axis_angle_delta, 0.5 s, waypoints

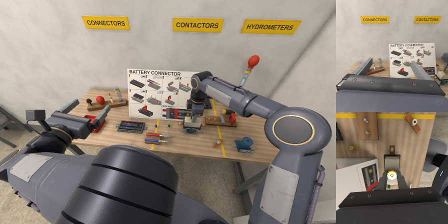R 498 60 117, 0 1 -100, -94 -35 0, 26. L 248 403 306, 98 20 -9, 19 -98 -10, 110. Base. Head 21 46. Camera 48 30 608, 65 25 -72, 36 -93 0

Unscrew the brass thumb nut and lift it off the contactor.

right position: -0.1 -0.2 0.2; rotation: 0.00 0.00 1.00 68.3; gripper: 0.0
left position: 0.0 0.0 0.0; rotation: 0.98 -0.11 0.18 0.1
base: 0.0 0.0 0.0
head: 0.1 0.0
